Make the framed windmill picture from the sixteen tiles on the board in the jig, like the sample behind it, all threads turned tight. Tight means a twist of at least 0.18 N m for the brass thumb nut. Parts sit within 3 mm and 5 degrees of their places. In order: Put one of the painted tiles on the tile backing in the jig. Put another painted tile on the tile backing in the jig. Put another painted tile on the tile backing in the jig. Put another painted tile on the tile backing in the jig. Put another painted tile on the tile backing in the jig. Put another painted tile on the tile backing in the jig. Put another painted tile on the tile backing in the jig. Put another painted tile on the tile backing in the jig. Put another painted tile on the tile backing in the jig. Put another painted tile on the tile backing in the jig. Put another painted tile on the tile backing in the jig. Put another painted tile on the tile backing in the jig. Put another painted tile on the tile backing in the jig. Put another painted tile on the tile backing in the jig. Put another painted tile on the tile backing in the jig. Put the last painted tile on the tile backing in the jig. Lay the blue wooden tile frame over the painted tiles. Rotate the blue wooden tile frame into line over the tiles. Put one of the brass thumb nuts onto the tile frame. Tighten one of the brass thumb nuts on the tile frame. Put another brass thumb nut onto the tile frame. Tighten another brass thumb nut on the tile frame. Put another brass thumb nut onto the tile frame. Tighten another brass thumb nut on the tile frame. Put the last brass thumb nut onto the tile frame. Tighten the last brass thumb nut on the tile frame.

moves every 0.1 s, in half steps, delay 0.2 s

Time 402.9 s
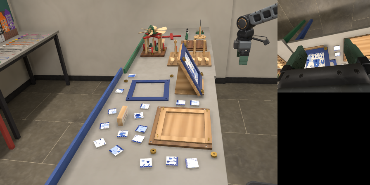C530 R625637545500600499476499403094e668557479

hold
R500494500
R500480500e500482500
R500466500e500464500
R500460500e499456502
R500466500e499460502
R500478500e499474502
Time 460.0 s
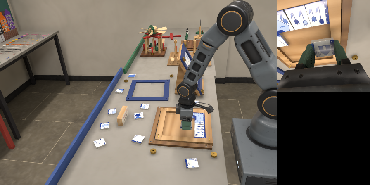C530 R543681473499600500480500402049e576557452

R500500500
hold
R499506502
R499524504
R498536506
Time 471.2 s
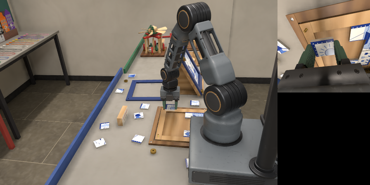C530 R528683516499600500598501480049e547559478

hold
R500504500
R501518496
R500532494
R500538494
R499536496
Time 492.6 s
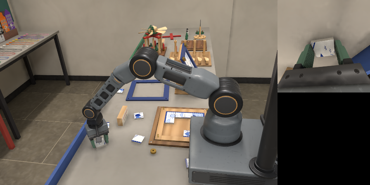C530 R438697470500600500410500456055e499591455

hold
hold
R500494500500502500493
R502468501
R508438503500502500500
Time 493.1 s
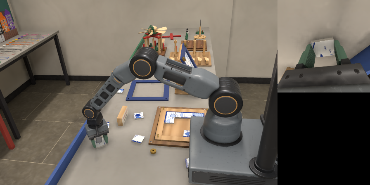C530 R438697470500600500410500456049e499591455

R540416513500508500500
R578416526500514500500
R611440535500518500500
R628472539500522500500
R634492540501524498500
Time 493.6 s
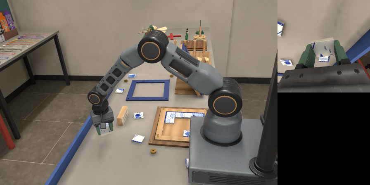C530 R449679474499600500407499463049e508576455

R637498544499524497500
R637500544499524497500
R637500544501524498500
R638500542501526498500
R638502542500526500500
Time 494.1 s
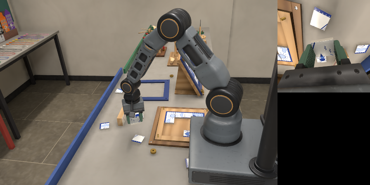C530 R485677485500600500401500484049e527560460

R637504544500524500500
R635506543501524498500
R626512540501522498500
R611520535501520498500
R582526525501520498500
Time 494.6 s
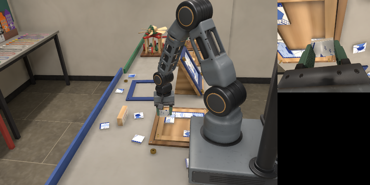C530 R521678496499600500400499507049e545553465

R552526515501516498500
R523518506501508498500
hold
R502500501
hold
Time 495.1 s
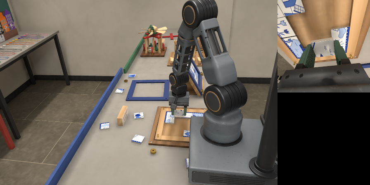C530 R537683500500600500402500520049e551555472

R500502500
R501518496
R502534494
R502540494
R501534496
R501526498
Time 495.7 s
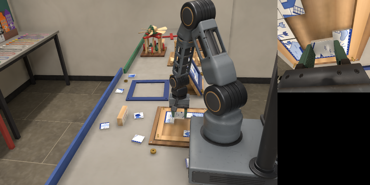C530 R537687500500600500402500519049e550557475

R500520500
R496512501
R495504503
R496500507
R499500508
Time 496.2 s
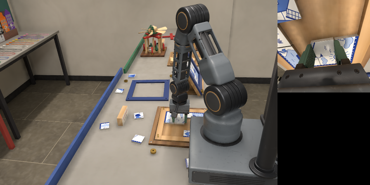C530 R537694499500600500402500520049e547562481

R500500506
hold
hold
R499498502500500500513
hold
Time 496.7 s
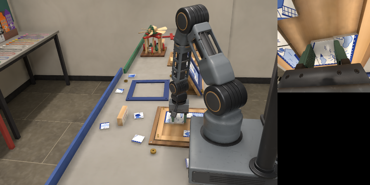C530 R537694501500600500402500520049e546562482

hold
hold
hold
R501500498
hold
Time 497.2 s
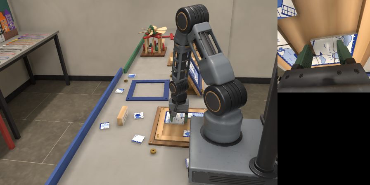C530 R537693501500600500402500520062e547562482

hold
R498470499500498500500
R494440494500494500500
R470426469500482500500
R439428442500470500500
R417448422500460500500
R410472411500456500500
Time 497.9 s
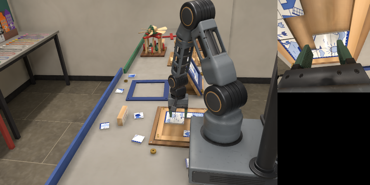C530 R534683498500600500401500514062e550555471

R411486413498456499500
R420492423497458501500
R439496442499462502500
R459498459499468502500
R479500480498480499500
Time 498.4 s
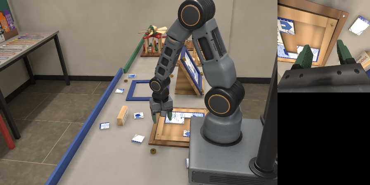C530 R512675477500600500403501475062e545550454

hold
R498500499
hold
hold
B498500503
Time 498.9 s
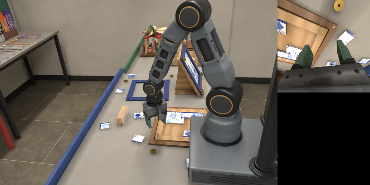C530 R507674472501600500408501461062e542550452

B495500509
B492500517
B488500524
B484500530
R503500499 B481499535
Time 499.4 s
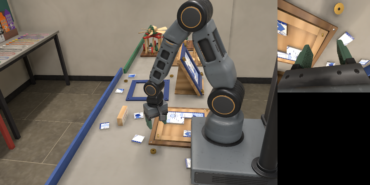C530 R508674469500600500409500459062e544550451

B478499542
B475499547
R500500500 B472499551
B470498557
B467498562
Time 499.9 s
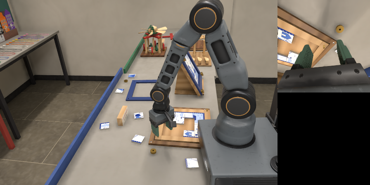C530 R514675457501600500416500446062e552550443

B464498566
B462497570
B461497574
B459497576
R500500500 B457497577
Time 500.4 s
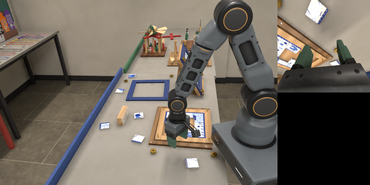C530 R529675438500600500431500428062e569551434

B456496581
B456496583
R500500500 B455496584
B455496582
B454496583
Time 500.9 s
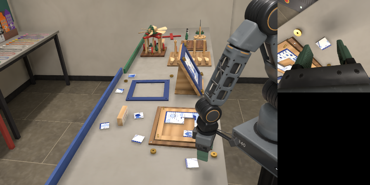C530 R554675420500600500456501410062e593551428

B454496584
B455496583
B456496581
B457496579
B459496576
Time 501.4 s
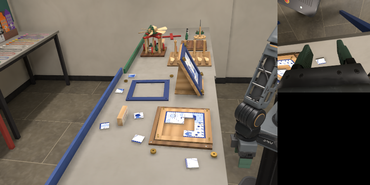C530 R585675410500600500486500401062e619551431

B460496574
B462496570
B464497565
B466497561
B468497557
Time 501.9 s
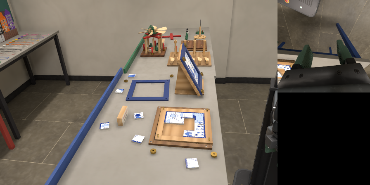C530 R614675410500600500516500401062e641551440

B471497552
B474498544
R498500499 B477498538
B480498532
R498500499 B484499527
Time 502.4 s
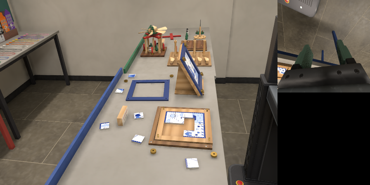C530 R636675416500600500537500407062e656551451

B487499521
B490499517
B493499512
B497499506
hold
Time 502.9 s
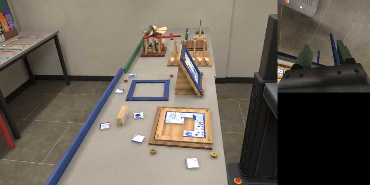C530 R645675421500600500547500412062e661551458

hold
hold
B500500500
B498500496
B495500488
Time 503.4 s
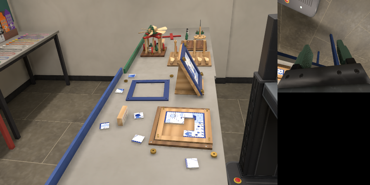C530 R646675421500600500547500412062e662551458

B490500477
B486501464
B481501453
R497500501 B477501444
B474502435
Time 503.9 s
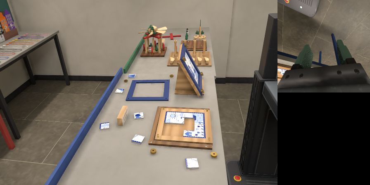C530 R642675427500600501543500410062e660551463

B471503425
B468503420
B466504417
B464504414
B463504413
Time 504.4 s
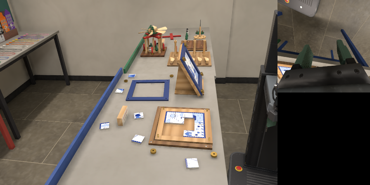C530 R629675450500600501522500402062e655551481

B463504416
B463504416
B464504420
B466504425
B469504431
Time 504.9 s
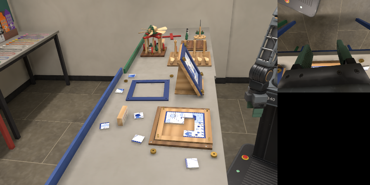C530 R620675486500600500491500400062e654551508

B472503439
B475503448
B479503457
B483502464
B487502475
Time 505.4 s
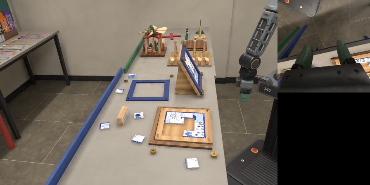C530 R622675516500600500466500406062e660551529

R501500498 B492502483
R501500498 B497502492
hold
hold
hold
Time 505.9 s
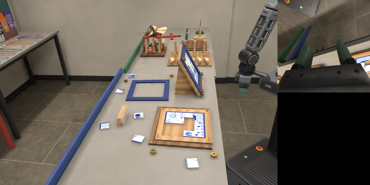C530 R625675526500600500458500409062e664551536

B500500500
B504500498
B512500492
B522500483
B532499472
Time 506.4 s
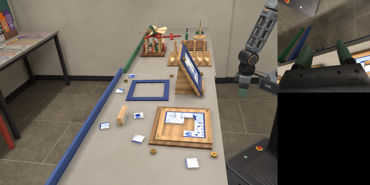C530 R624675526500600500458500409062e663551535

B540498463
B548497459
R497500501 B554497457
B560496454
B565496452
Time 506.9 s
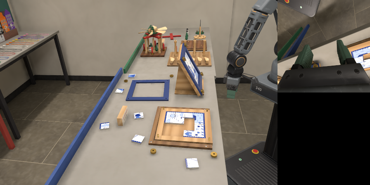C530 R607675523500600500451500413062e647551530

B568495451
B570495452
B570495453
B569496457
B566496458
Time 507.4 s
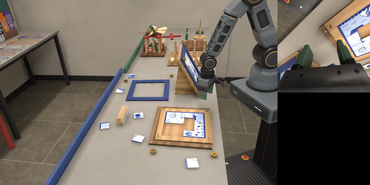C530 R572675526500600500437500423062e613551525

B562496460
R502500501 B557496464
B552497469
B544498475
B536498480
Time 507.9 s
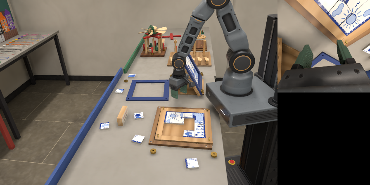C530 R539675533501600500425500434062e579551525

B527498484
R501500498 B517498490
B508499497
hold
hold
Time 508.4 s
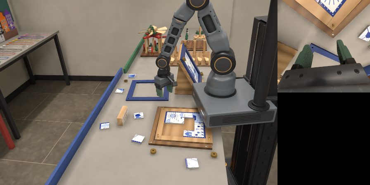C530 R522675538501600500420501440062e561551527

hold
hold
R474502489500490500500 B500500500
R446502478500478500500
R415504465500472500500
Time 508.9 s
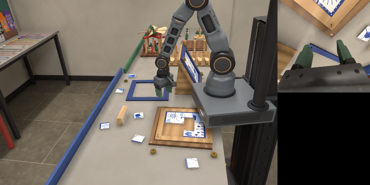C530 R522675537500600500420500440062e561551527

R394504456500470500500
R384504451500466500500
R380504449500464500500
R383504453500462500500
R383504453499460502500
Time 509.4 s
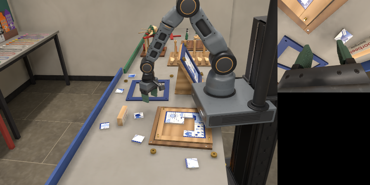C530 R499676528501600500438501422062e548557523

R381504452499460502500
R381506452500460500500
R381508452500462500500
R383510453497464501500
R394516458497464501500
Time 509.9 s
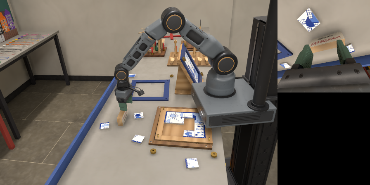C530 R467677515501600501470501405062e531572517

R411522464499466502500
R437526475499472502500
R461524485499476502500
R481514494499486502500
hold
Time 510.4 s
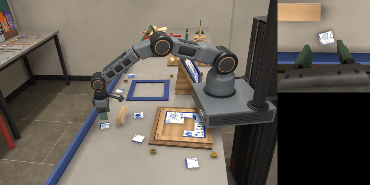C530 R441681504501600500501500400062e517596512

hold
R499498502500500500500
R499500502
hold
R500502500
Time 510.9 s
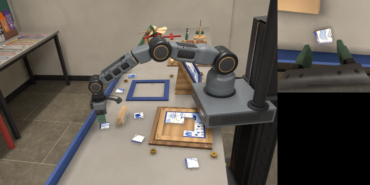C530 R439683503500600500507500400062e516600511

R501514498500498500500
R503532499500496500500
R503548499
R502554501500498500500
R500544500
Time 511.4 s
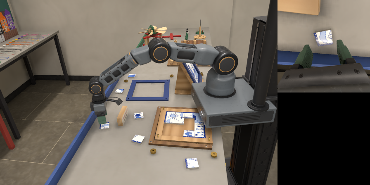C530 R439687503500600500509500400062e515602511

R500530500
R500514500
hold
hold
R502500501500500500493
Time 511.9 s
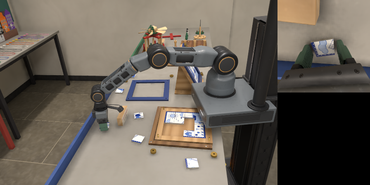C530 R439697503501600500510500400062e514608511

hold
R500500500
hold
R500500500500500500493
hold
R500500500500500500493
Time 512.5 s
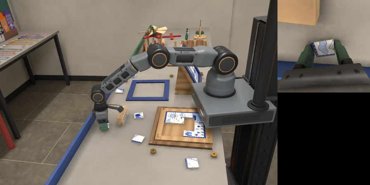C530 R440697503501600500510500400055e514608511

hold
R500494500500500500493
R500470500500498500500
R507440498500492500500
R535418489500480500500
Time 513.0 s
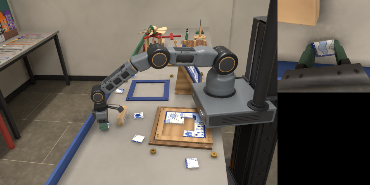C530 R440696503501600500510500400049e514608511

R569414477500468500500
R602436466500458500500
R622468463501454498500
R629490461501450498500
R632496460501446498500
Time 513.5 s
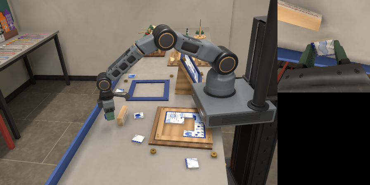C530 R453678499499600500532500405049e524583509

R634500458501444498500
R632500458501444498500
R632502458499446497500
R630506459499448497500
R620514464501448498500
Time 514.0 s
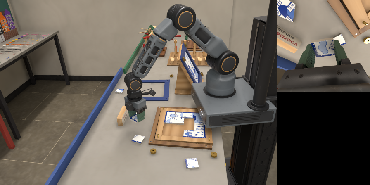C530 R488677488499600500573501431049e541563504

R604520467501452498500
R575524477499458497500
R547524486498466499500
R522518492500478500500
hold
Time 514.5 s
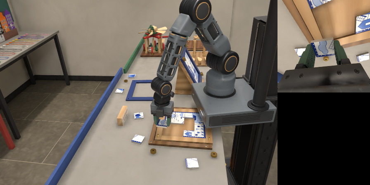C530 R516680479500600500595500469049e553557499

R500500500
hold
R501500503
R504510506
R508520509500498500500
